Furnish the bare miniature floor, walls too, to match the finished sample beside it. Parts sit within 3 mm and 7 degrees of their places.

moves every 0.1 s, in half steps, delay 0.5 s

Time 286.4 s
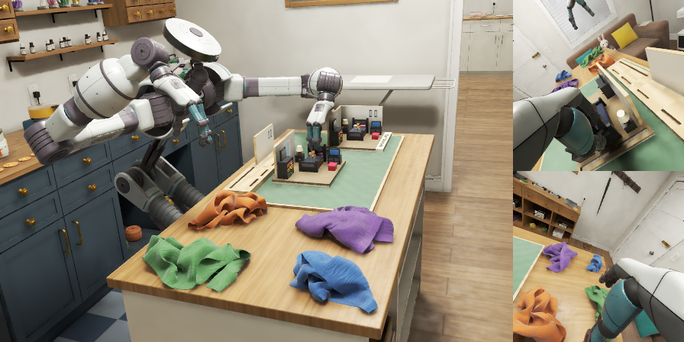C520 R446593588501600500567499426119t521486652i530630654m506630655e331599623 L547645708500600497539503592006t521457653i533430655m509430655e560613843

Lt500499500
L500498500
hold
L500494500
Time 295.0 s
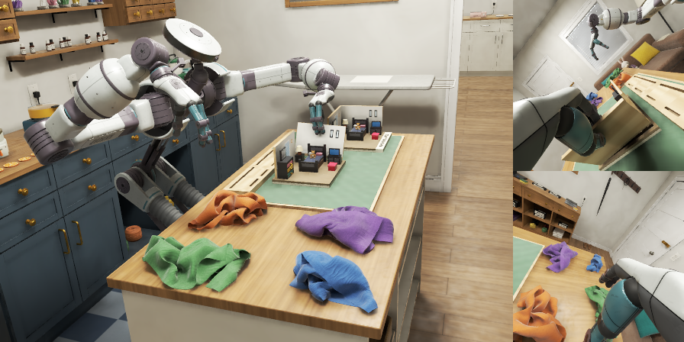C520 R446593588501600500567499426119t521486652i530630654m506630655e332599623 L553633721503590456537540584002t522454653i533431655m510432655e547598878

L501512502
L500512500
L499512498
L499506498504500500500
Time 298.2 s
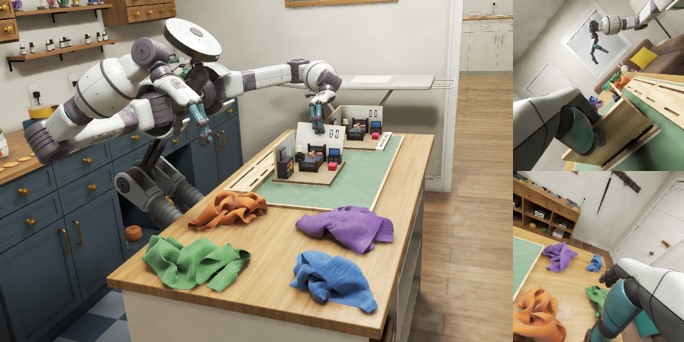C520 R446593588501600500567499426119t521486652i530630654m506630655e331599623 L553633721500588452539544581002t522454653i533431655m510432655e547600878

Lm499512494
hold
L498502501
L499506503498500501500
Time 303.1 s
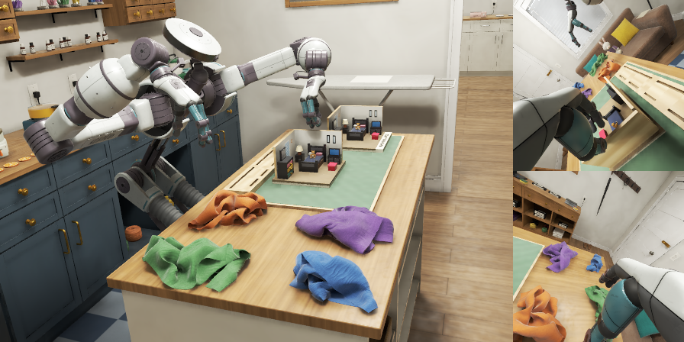C520 R446593588501600500567499426119t521486652i530630654m506630655e331599623 L548619712521596482543508590020t521462653i533422655m509421655e553573857

hold
hold
hold
L505506484500486500500
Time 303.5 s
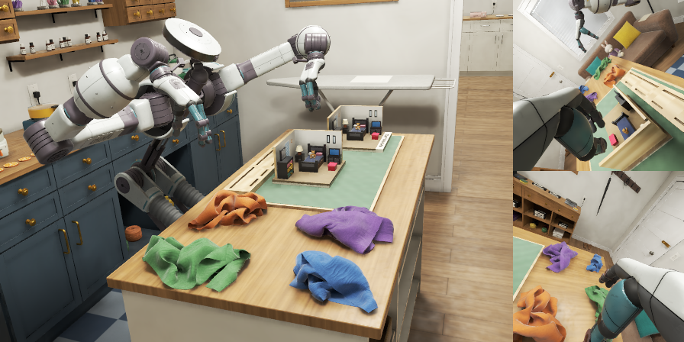C520 R445593588501600500567499426119t521486652i530630654m506630655e331599623 L548606712521596482543507590020t521462653i533422655m509421655e551567857

L511514466500468500500e503486477
L515522448500452500500e507480455
L518526437500442500500e505466440
L519524439499446498500e509476433
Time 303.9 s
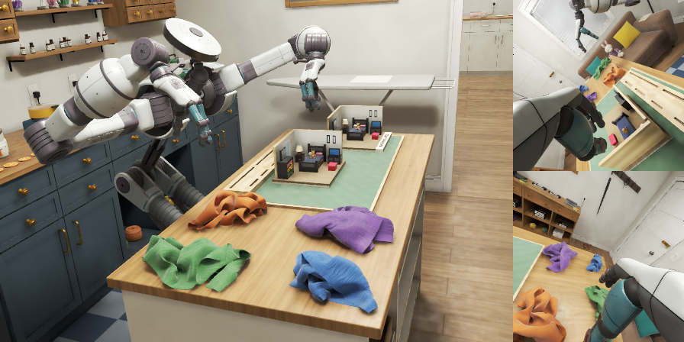C520 R446593588501600500567499426119t521486652i530630654m506630655e331599623 L548606712520596482543507590020t521462653i533422655m509421655e551567857

L515518448498454497500e512494439
L509512467499470498500e508498457
L505506484499484498500
hold
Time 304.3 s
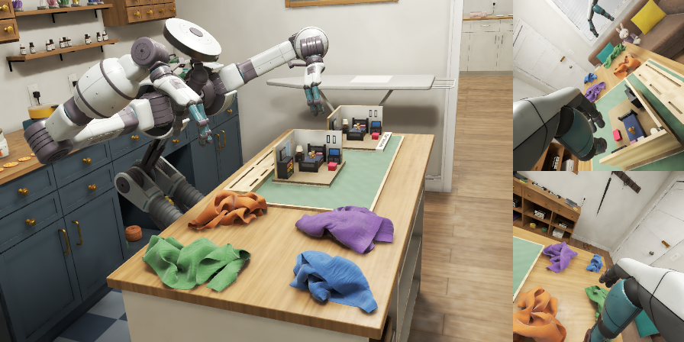C520 R446593589501600499567499426119t521486652i530630654m506630655e331599623 L551610705524596488519507598020t521462653i533422655m509421655e552564852

L499502498499498498500
hold
hold
hold
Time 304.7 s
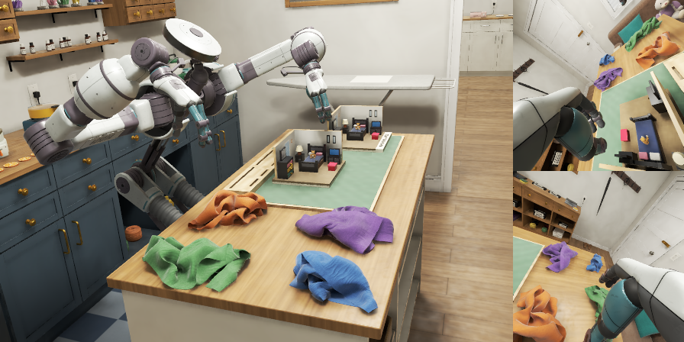C520 R446593588501600500567499426119t521486652i530630654m506630655e331599623 L553613696526596496491507599020t521462653i533422655m509421655e554561839

hold
hold
hold
hold
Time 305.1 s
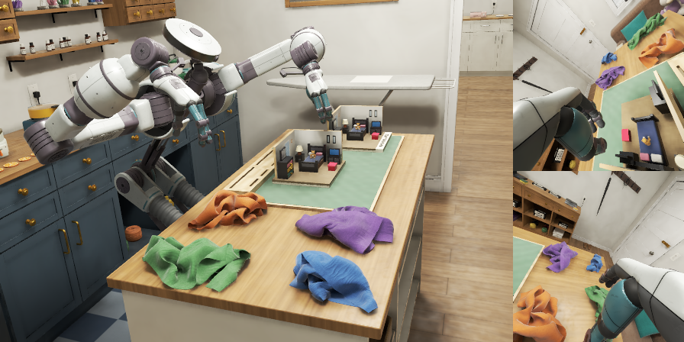C520 R446593589501600500567499426119t521486652i530630654m506630655e331599623 L553614696527596496489508599020t521462653i533422655m509421655e554560838

hold
hold
hold
hold
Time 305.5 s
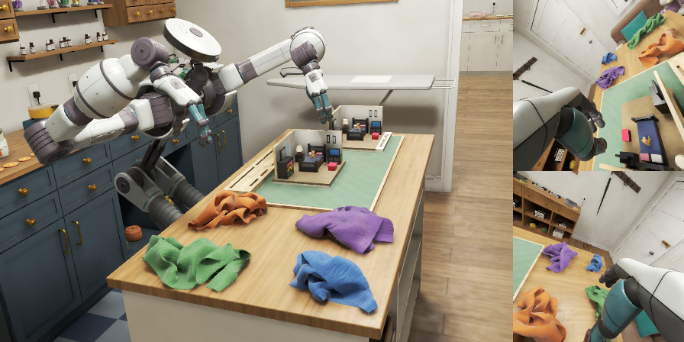C520 R446593589501600500567499426119t521486652i530630654m506630655e331599623 L553614696527596496489508599020t521462653i533422655m509421655e554560838

hold
hold
hold
hold
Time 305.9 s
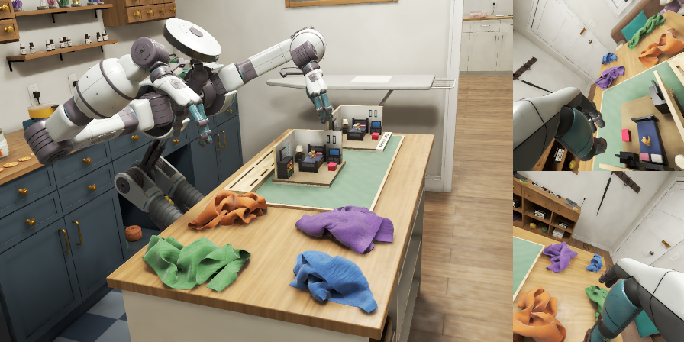C520 R446593588501600500567499426119t521486652i530630654m506630655e331599623 L553614696527596496489508599020t521462653i533422655m509421655e554560838

done
